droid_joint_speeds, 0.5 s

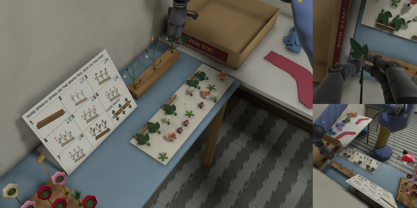R joints 17 115 -62 62 -59 40 11, 217 -1161 148, 2 0 -100, 70 71 1, 0, tips 0 -11 176, 15 10 178, -15 6 177. Torso joints 622. Base. Camera 730 -60 1183, -22 -58 -78, -94 35 0

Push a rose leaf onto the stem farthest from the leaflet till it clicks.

[0.00, 0.00, 0.00, 0.00, 0.00, 0.00, 0.00, 1.00, 0.000, -0.005, 0.002, 0.000, 0.004, 0.002, 0.000, 0.000, 0.000, 0.000, 0.000, 0.000, 0.000]
